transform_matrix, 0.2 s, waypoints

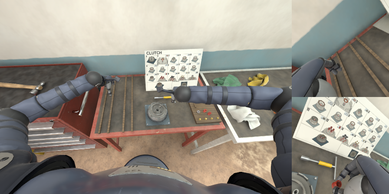R 506 -134 926, 0 0 -100, 98 -20 0, 4, tips 15 34 124, 16 60 126, 7 45 62, -10 43 56, -22 41 51. L 561 277 928, 0 0 -100, -99 -15 0, 84, tips 15 3 125, 24 -97 126, 6 -97 125, -10 -40 66, -22 -39 60. Base. Camera 123 6 1476, 58 5 -82, 8 -100 0
right matrix: 0.204 0.979 -0.001 0.506 0.979 -0.204 0.003 -0.134 0.003 -0.001 -1.000 0.926; gripper: 0.004; thumb: 0.015 0.034 0.124; index: 0.016 0.060 0.126; middle: 0.007 0.045 0.062; ring: -0.010 0.043 0.056; little: -0.022 0.041 0.051
left matrix: 0.146 -0.989 -0.001 0.561 -0.989 -0.146 -0.002 0.277 0.002 0.001 -1.000 0.928; gripper: 0.084; thumb: 0.015 0.003 0.125; index: 0.024 -0.097 0.126; middle: 0.006 -0.097 0.125; ring: -0.010 -0.040 0.066; little: -0.022 -0.039 0.060
base: 0.000 0.000 0.000

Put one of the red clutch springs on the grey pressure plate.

right matrix: 0.354 0.935 0.000 0.496 0.935 -0.354 0.003 -0.103 0.003 -0.001 -1.000 0.925; gripper: 0.000; thumb: 0.016 0.046 0.120; index: 0.018 0.048 0.122; ring: -0.010 0.044 0.056; little: -0.021 0.041 0.051
left matrix: 0.146 -0.989 -0.001 0.560 -0.989 -0.146 -0.002 0.277 0.002 0.001 -1.000 0.928; thumb: 0.015 0.002 0.125; index: 0.024 -0.096 0.126; little: -0.022 -0.039 0.059
